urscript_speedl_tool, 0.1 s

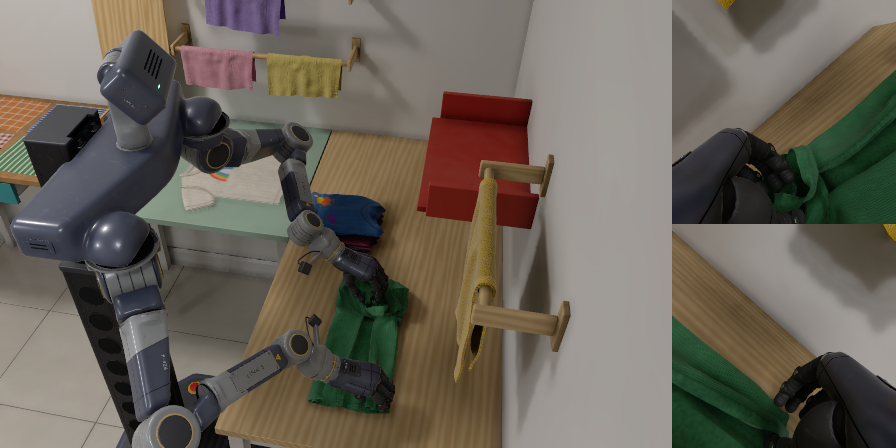R 77 1151 792, 29 96 -2, 96 -29 -6, 29, tips 15 26 125, 21 68 125, 4 71 127, -14 69 122, -29 70 110. L 78 1132 1063, 27 96 -10, -90 29 32, 27, tips 15 -26 125, 21 -68 126, 5 -69 126, -13 -69 122, -28 -72 110. Base. Camera 1982, 0 64 77, 100 0 0

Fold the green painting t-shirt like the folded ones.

speedl(in_tool([-0.004, -0.012, 0.001, 0.15, -0.03, -0.01]), a=5) # right
rq_move(143) # right
set_thumb([-0.003, 0.013, 0.005]) # right
set_index([0.005, -0.012, 0.005]) # right
set_middle([0.000, 0.000, 0.000]) # right
set_ring([-0.008, 0.038, 0.007]) # right
set_little([0.009, 0.047, -0.005]) # right
speedl(in_tool([0.003, 0.007, -0.004, -0.13, 0.04, 0.08]), a=5) # left
rq_move(142) # left
set_thumb([0.000, -0.013, -0.004]) # left
set_index([0.007, 0.010, -0.002]) # left
set_middle([0.000, 0.000, 0.000]) # left
set_ring([0.003, -0.050, -0.003]) # left
set_little([0.008, -0.021, -0.004]) # left
set_base([0.000, 0.000, 0.00])
